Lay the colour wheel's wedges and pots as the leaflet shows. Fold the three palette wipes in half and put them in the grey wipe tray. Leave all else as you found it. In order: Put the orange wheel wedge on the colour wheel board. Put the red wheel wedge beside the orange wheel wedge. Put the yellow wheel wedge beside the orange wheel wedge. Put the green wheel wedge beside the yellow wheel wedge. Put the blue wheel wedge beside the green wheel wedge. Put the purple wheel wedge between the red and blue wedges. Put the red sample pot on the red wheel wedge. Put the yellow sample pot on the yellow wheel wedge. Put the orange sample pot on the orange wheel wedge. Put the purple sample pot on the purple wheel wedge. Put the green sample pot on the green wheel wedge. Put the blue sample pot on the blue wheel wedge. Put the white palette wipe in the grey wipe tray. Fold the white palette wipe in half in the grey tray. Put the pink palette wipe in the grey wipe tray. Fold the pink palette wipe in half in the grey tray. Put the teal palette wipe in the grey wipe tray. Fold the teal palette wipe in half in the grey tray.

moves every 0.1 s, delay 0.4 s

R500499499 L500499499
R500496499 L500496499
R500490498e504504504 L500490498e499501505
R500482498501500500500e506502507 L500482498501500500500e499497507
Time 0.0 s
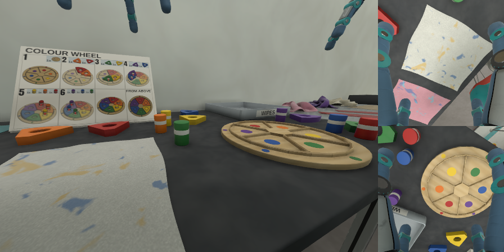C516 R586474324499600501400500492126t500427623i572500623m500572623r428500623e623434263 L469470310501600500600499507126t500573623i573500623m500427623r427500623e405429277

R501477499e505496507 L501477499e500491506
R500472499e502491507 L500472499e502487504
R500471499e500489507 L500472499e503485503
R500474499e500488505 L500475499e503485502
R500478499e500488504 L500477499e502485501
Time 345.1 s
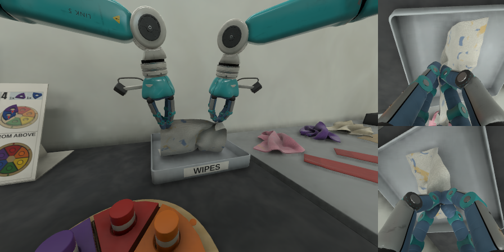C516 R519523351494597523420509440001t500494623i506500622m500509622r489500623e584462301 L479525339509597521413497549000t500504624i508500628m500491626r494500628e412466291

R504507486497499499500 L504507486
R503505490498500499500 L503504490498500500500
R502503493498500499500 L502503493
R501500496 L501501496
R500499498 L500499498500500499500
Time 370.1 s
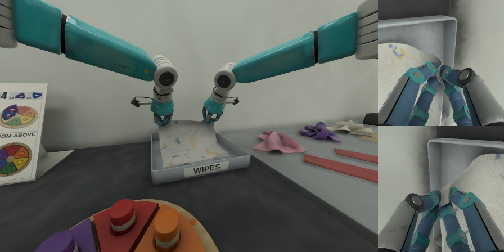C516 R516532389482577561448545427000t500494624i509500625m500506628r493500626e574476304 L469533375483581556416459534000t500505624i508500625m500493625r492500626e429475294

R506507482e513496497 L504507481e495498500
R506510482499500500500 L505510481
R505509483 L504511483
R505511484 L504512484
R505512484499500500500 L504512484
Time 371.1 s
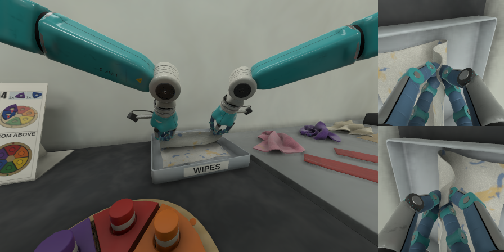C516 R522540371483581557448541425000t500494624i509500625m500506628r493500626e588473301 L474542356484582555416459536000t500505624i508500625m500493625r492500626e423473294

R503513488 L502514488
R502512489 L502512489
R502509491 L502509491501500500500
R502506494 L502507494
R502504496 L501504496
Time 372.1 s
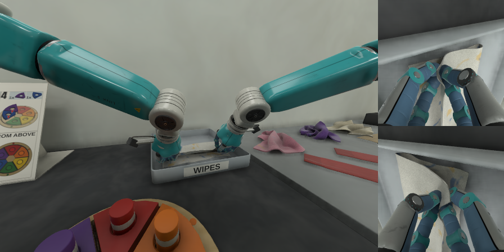C516 R525553361483581556448541425000t500494624i509500625m500506628r493500626e593480300 L477555346483581557416458535000t500505624i508500625m500493625r492500626e424480294

R501499496 L501498497
R501499495 L501498496
R501498496m500466477 L501499496r529500478
Rt500513491i481500486m500476485r521500484 L500498497t500488491i481500486m500520486r521500484
R500497499t500499496i496500494m500496494r503500493 Lt500502497i497500494m500503495r504500493
Rt500489499i508500498m500511496r491500497 L500497499t500512499i508500498m500490498r492500497
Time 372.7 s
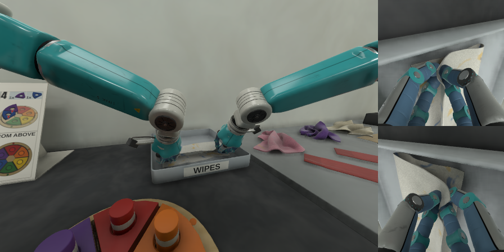C516 R525554360483581556448541425000t500494624i509500625m500506628r493500626e594480300 L478555346483581557416458535000t500505624i508500625m500493625r492500626e424480294

R500497499t500488500i509500499m500515497r489500498 L500497499t500514500i510500499m500488499r490500498
R500497499t500488501i510500500m500514495r488500499 Lt500514501i511500500m500487500r490500499
Rt500495501i506500501m500509498r493500501 L500497499t500506501i507500501m500493501r493500500
Rt500499500i502500500m500502499r497500500 Lt500500501i502500501m500498501r498500501
R500497499t500501500m500499501r500500501 Lt500498500
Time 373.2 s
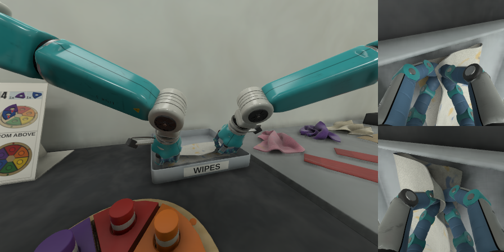C516 R526553359483581556448541425007t500489622i511500622m500509625r490500622e594480299 L478555345483581557416458535007t500511622i511500622m500490622r489500623e424480294

R500495497i499500500 L501496497i499500500m500501500
R501493494 L502493494r501500500
R502489491r501500500 L503489491
R503485489 L503485488
R504481486 L503480485e501485500
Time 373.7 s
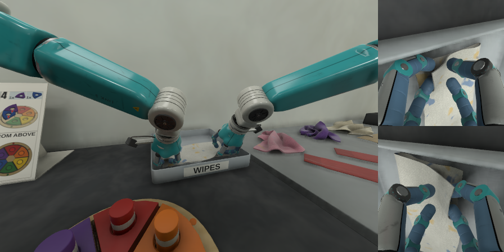C516 R526552359483581556448541425024t500481623i519500623m500519623r481500623e595480299 L478555345483581557416458535024t500518623i518500624m500481623r481500624e424480294

R505478483499501499500 L504477482
R506476481496501499500 L504475480496500499500
R507476480493500498500 L503475479492500498500
R507476480490499497500 L503475480490500497500
R507476480489500496500 L503475479489500497500
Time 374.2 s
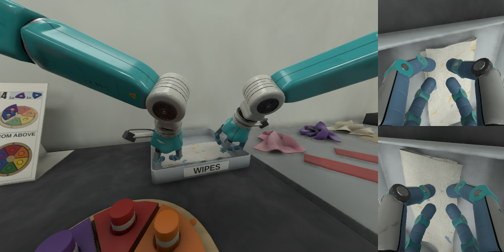C516 R527546353483581556448541425023t500482623i518500623m500518623r482500623e598476298 L479548339483581557416458535023t500518623i518500623m500482623r482500624e423476294

R507476480488500496500 L503474479488500497500
R507476480488500496500e502478494 L503474479488499497500
R507477481488500496500 L502475479488499497500
R507478482489500497500 L502477480489500497500
R506480484490500498500 L502479483490500497500
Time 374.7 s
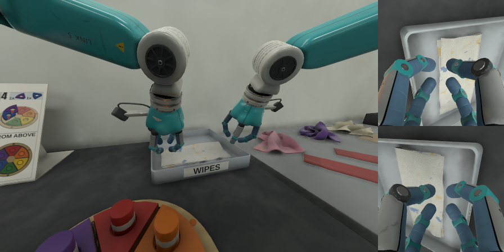C516 R531534343488589543450532420023t500482623i518500623m500518623r482500623e602465295 L481535328488589543415468541023t500518623i518500623m500482623r482500624e420467293

R505484487492500498500 L502483486492500498500
R503488490494500498500 L501487490495500499500
R502492493496500498500 L501492494497500499500
L501495496498500499500
hold
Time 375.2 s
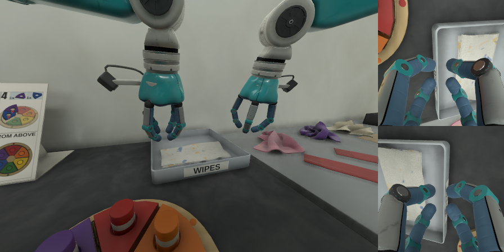C516 R535523333493597525452518414023t500482623i518500623m500518623r482500623e604456292 L483523318493597524413482546023t500518623i518500623m500482623r482500624e416462291

R500499499
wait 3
L499500499
R500498499
hold
hold
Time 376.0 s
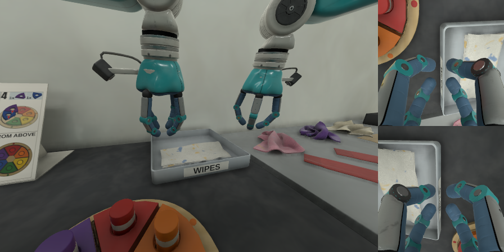C516 R536521331495598520452515414023t500482623i518500623m500518623r482500623e604454291 L483521315494598520413485546023t500518623i518500623m500482623r482500624e415461291

B496500500
B484500499
B468500499
B456500499
B452500499
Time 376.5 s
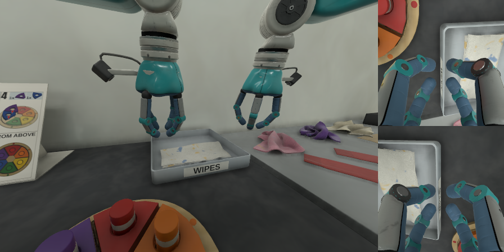C516 R536521331495598520452515414023t500482623i518500623m500518623r482500623e604454291 L483521315494598520413485546023t500518623i518500623m500482623r482500624e415461291

B454500499
B463500499
B479500499
B493500500
L500501504 B498500504
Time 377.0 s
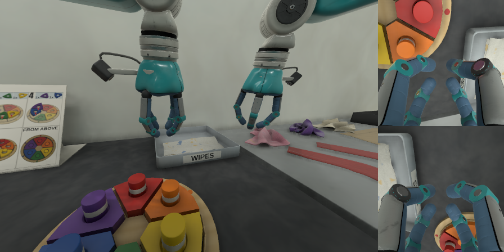C516 R536521331495598520452515414023t500482623i518500623m500518623r482500623e604454294 L483521315494598521413485546023t500518623i518500623m500482623r482500624e415461294

B499500510
B500500517
B501501523
B501501529
R499500501 B501502533
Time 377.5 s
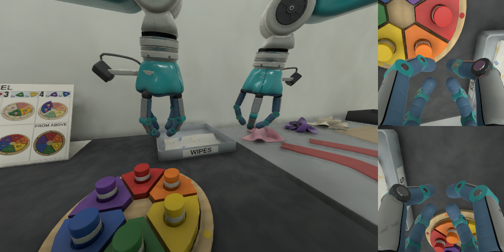C516 R536521331495598520452515414023t500482623i518500623m500518623r482500623e604454290 L483521315494598520413485546023t500518623i518500623m500482623r482500624e415461291

L499498499 B500503536
B500505539
R500498499 B500506544
B500508548
B500509552
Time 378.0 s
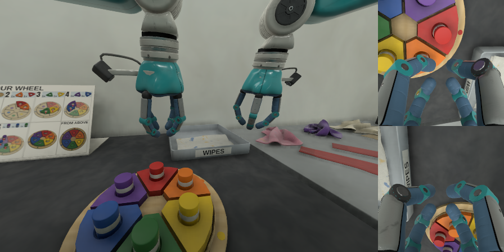C516 R536521331495598520452515414023t500482623i518500623m500518623r482500623e604454290 L483521315494598520413485546023t500518623i518500623m500482623r482500624e416461292

B500511556
R499499500 B500513559
L499499500 B500515561
B500517565
B500520569
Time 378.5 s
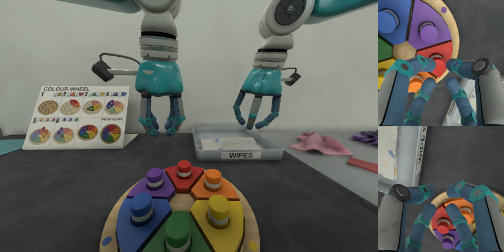C516 R536521331495598520452515414023t500482623i518500623m500518623r482500623e605455289 L483521316494598520413485546023t500518623i518500623m500482623r482500624e417461293

B501522573
B502525576
R499499500 L499499500 B503527576
B504530577
B505532575
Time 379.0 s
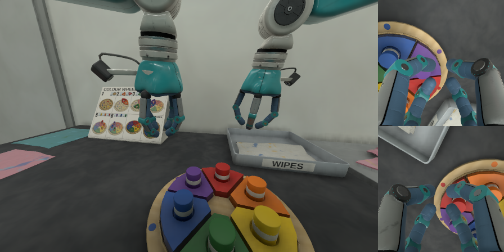C516 R535521331495598520452515414023t500482623i518500623m500518623r482500623e605455289 L482521316494598520413485546023t500518623i518500623m500482623r482500624e417461293

R499499500 B505535572
B505538567
B505541567
B505544565
B504546565
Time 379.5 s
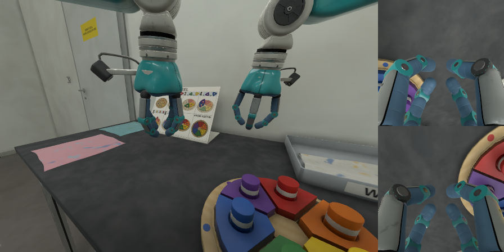C516 R535521331495598520452515414023t500482623i518500623m500518623r482500623e605455288 L482521316494598520413485546023t500518623i518500623m500482623r482500624e417461293

B503549565
B503552563
B503555562
L499500500 B503558562
B503561562
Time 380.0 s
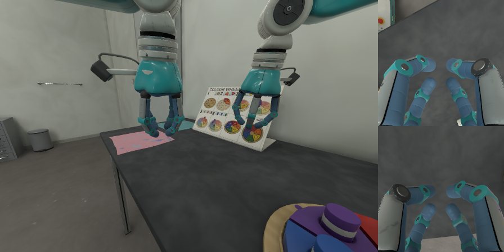C516 R535521331495598520452515414023t500482623i518500623m500518623r482500623e605455288 L482521316494598520413485546023t500518623i518500623m500482623r482500624e417461293

B503564559
B502567557
B501569556
B501573551
B501575549
